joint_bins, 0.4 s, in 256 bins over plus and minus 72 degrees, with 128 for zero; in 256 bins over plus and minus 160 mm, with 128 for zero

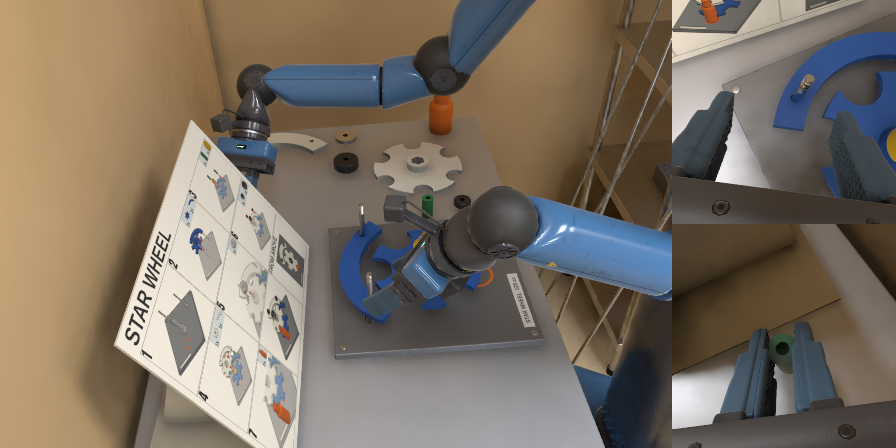R joints 8 27 64 46 -83 99, 645 -133 907, 24 69 -68, 94 -33 -1, 18. L joints 0 -20 134 22 -80 148, 411 133 966, 52 -37 -77, -58 -82 0, 71. Torso joints 732. Base. Camera 473 755 1611, 0 -76 -65, -100 5 -7

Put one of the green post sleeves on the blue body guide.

128 96 182 121 124 155 1 128 128 128 128 128 128 192 128 128 128 128
